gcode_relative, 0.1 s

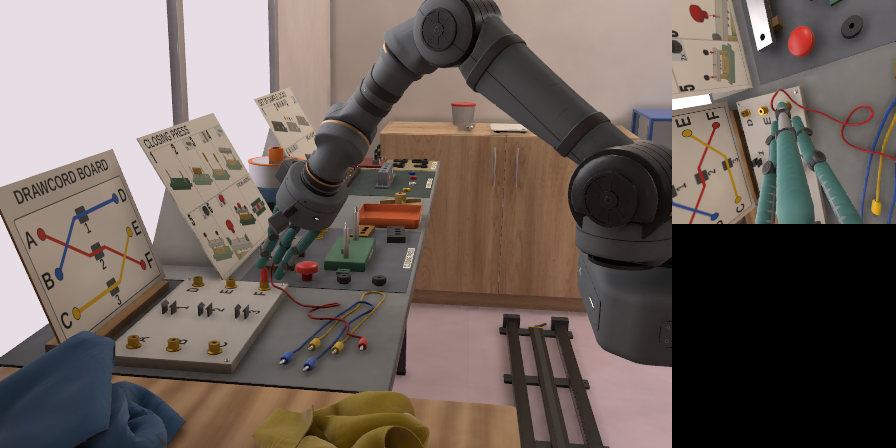R 637 -174 69, 48 -36 -80, -82 -50 -27, 25. Base. Camera 297 1024 457, 18 -95 -25, -98 -19 0

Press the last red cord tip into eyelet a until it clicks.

G91 G1 X-0.3 Y0.1 Z0.6
